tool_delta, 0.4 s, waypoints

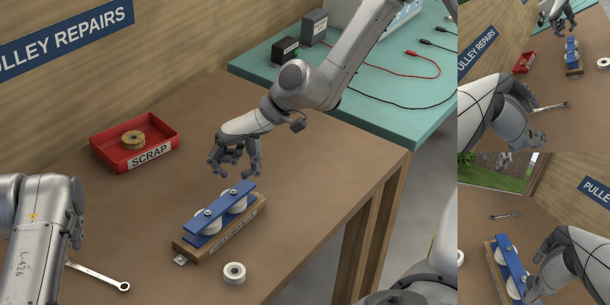R 17 747 881, -6 99 -13, -100 -6 4, 13, tips 16 30 122, 18 71 124, 7 47 80, -11 43 71. L -251 683 609, 0 100 0, -8 0 -100, 43, tips 14 -21 134, 26 -80 135, 7 -81 135, -11 -43 71. Base. Camera 861, 0 61 79, 100 -1 0

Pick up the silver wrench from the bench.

R497497499500500500499t500501500i500500500m500500500r500500500 L503497498500500500501t500500500i500500500m500500500r500500500 B500517500
